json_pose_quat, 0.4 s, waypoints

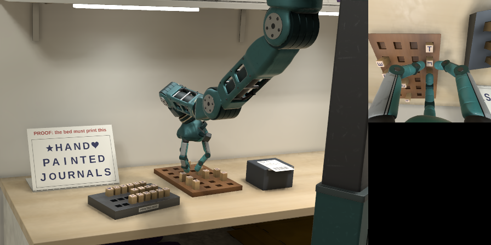R 498 -237 78, 0 0 -100, 83 56 0, 25, tips 0 -21 153, 18 10 153, -18 10 153. Base. Camera -545 1348 649, 55 -81 -22, -82 -57 5
{"arm": {"position": [0.498, -0.237, 0.078], "rotation": [0.001, 0.467, 0.884, 0.001], "gripper": 0.025, "thumb": [0.000, -0.021, 0.153], "index": [0.018, 0.010, 0.153], "middle": [-0.018, 0.010, 0.153]}, "base": [0.000, 0.000, 0.000]}

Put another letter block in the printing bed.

{"arm": {"position": [0.499, -0.238, 0.044], "rotation": [0.002, 0.468, 0.884, 0.001], "index": [0.018, 0.011, 0.153]}}
